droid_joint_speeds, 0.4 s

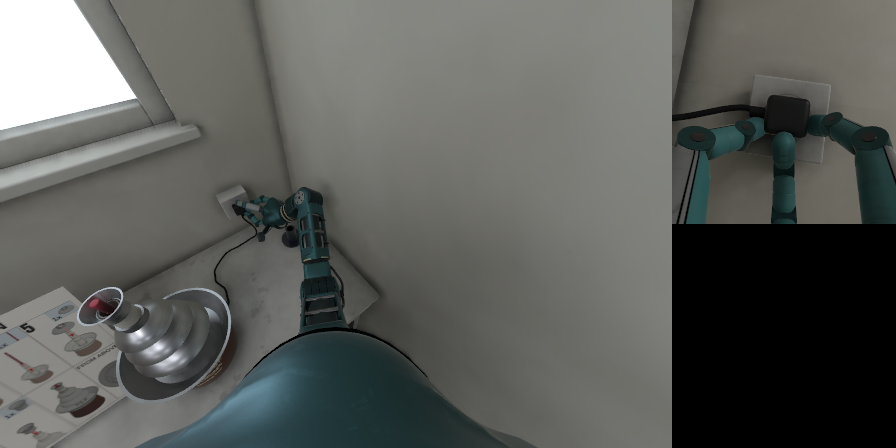R joints -9 35 76 48 -94 -34, 620 294 151, 40 91 -9, 39 -9 92, 29, tips 0 -27 152, 27 15 153, 9 -5 132. Torso joints 539. Base. Head 0 51. Camera 108 0 688, 63 0 -78, 0 -100 0

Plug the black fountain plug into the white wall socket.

[-0.03, 0.06, -0.13, -0.01, 0.06, -0.03, 0.90, 0.000, -0.055, 0.032, 0.065, 0.040, 0.055, 0.013, -0.005, -0.012, 0.000, 0.000, 0.000, 0.000, 0.00, 0.00]
